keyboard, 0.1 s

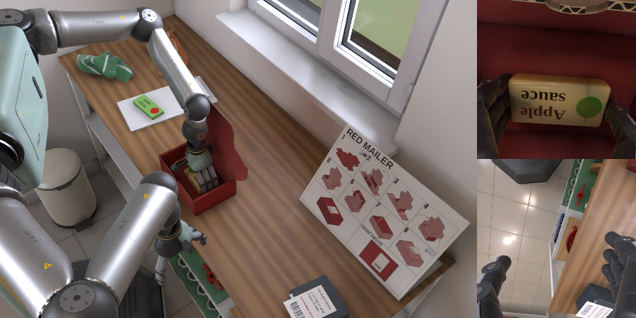R -145 976 512, 5 100 8, 55 -9 83, 118, tips 0 -68 145, 23 67 147, 0 67 147, -23 67 147. L -130 1156 900, 0 100 -1, -56 0 83, 110, tips 0 67 145, 23 -61 146, 0 -61 146, -23 -61 146. Base. Camera 1176, 0 76 65, 100 0 0

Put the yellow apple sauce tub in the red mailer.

R> x1 L> z11 thumb 0 3 0 index 0 -5 0 middle 0 -5 0 ring 0 -5 0
